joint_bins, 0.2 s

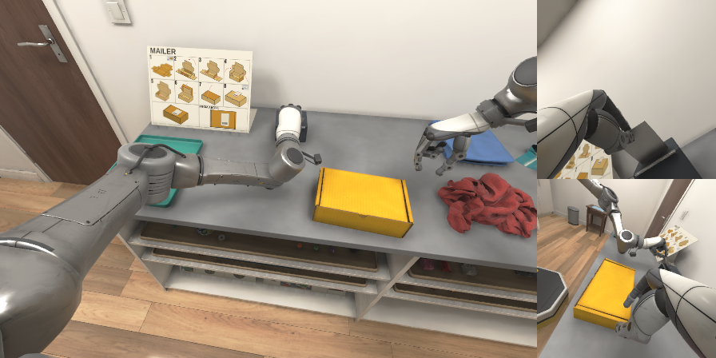R joints 56 64 -40 87 112 -83 -39, 637 -325 166, -21 2 -98, 25 97 -4, 16, tips 15 28 134, 16 74 135, 7 47 80, -11 43 71. L joints 66 26 -88 70 -32 -71 120, 846 37 148, 87 8 -49, -49 -4 -87, 0, tips 18 -46 133, 18 -56 135, 7 -49 68, -11 -46 60. Torso joints 670. Base. Head 9 46. Camera 137 10 589, 69 10 -72, 15 -99 0

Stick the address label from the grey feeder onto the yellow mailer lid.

128 128 128 128 128 128 128 40 128 128 128 128 128 128 128 128 128 128 128 128 131 135 134 149 131 118 114 0 128 128 128 128 128 128 128 128 128 128 128 128 129 128 128 128 128 128
